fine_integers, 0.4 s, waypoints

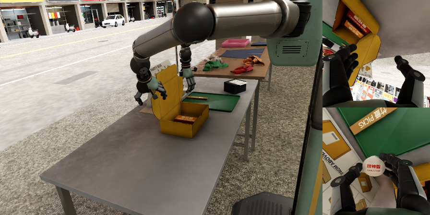R 624 -266 113, 1 0 -100, -93 36 -1, 52, tips 0 -42 145, 23 15 147, 0 28 147, -23 22 146. L 598 237 242, 20 -55 -81, 73 64 -25, 90, tips 0 55 145, 23 -53 147, 0 -53 147, -23 -53 147. Base. Camera 71 1092 614, 45 -80 -39, -89 -45 -9
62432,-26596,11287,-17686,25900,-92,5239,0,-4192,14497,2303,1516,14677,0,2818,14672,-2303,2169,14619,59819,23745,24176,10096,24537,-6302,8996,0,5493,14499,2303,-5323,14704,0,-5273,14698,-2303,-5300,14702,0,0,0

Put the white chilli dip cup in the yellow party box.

62566,-26595,12923,-17860,25916,16,3739,0,-3443,14424,2303,1222,14558,0,2564,14611,-2303,1718,14543,59906,23775,24066,10098,24550,-6305,9072,0,5532,14493,2303,-5361,14700,0,-5312,14695,-2303,-5338,14698,-45,34,-1
